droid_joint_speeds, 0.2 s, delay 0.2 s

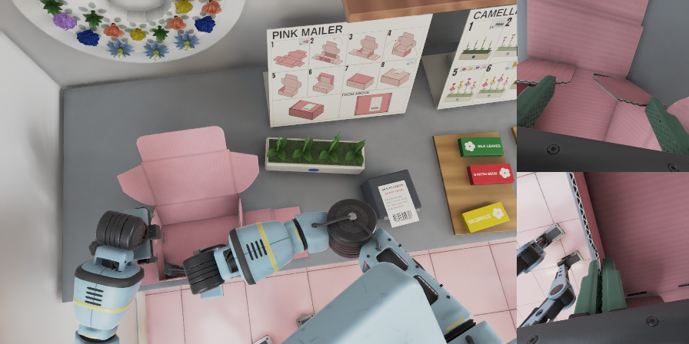R joints 92 -2 -90 83 69 -88 13, 415 97 63, 0 1 -100, 95 -30 0, 3. L joints 75 26 -47 83 52 -104 -68, 564 205 94, 3 -1 -100, 96 -29 3, 100. Torso joints 435. Base. Camera 369 -1 1015, 24 -12 -96, -43 -90 0

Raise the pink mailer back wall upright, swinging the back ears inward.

[0.00, 0.00, 0.00, 0.00, 0.00, 0.00, 0.00, 1.00, 0.00, 0.00, 0.00, 0.01, 0.00, 0.00, 0.00, 0.10, 0.000, 0.000, 0.000, 0.00]
